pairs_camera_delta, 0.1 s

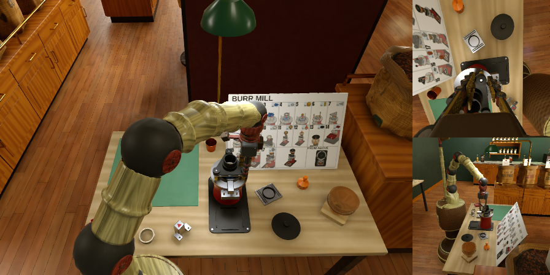R 146 114 1034, 2 67 74, -8 74 -67, 32. Base. Camera 1084, -1 -67 -75

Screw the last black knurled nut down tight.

position x=+1 y=+0 z=+0 rotation rx=-0.1 ry=+1.1 rz=+1.2 grip=-14
